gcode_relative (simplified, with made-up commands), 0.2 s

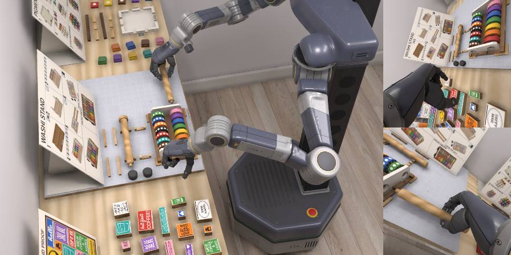R 507 -149 60, 0 11 -99, 100 6 1, 19, tips 15 29 124, 24 62 126, 6 62 125, -11 43 56, -22 42 51. L 520 369 162, 22 26 -94, -75 66 0, 34, tips 15 -13 124, 15 -80 126, 6 -44 74, -10 -40 66, -21 -39 60. Base. Camera 578 1304 1476, -8 -64 -77, -99 14 -2

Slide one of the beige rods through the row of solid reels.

T1 G91 G1 X-10.4 Y6.0 Z-5.8 A0.2 B0.0 C0.0 S4.0
T2 G91 G1 X0.0 Y0.0 Z0.0 A0.0 B0.0 C0.0 S33.7
